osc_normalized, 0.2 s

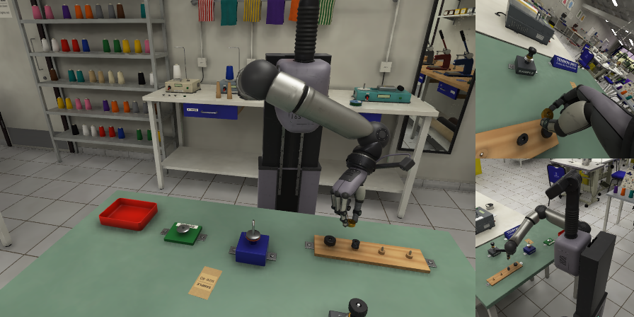R 481 64 104, 22 10 -97, 54 -84 4, 9, tips 13 24 105, 13 54 106, 5 37 58, -8 35 52. Base. Camera 1029 -160 501, -91 -5 -42, -5 100 0

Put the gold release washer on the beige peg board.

[-0.013, 0.238, -0.131, 0.015, 0.000, 0.158, 1.00, 0.000, 0.000, 0.000, 0.000, 0.000, 0.000, 0.000, 0.000, 0.000, 0.000, 0.000, 0.000, 0.000, 0.000, 0.000]
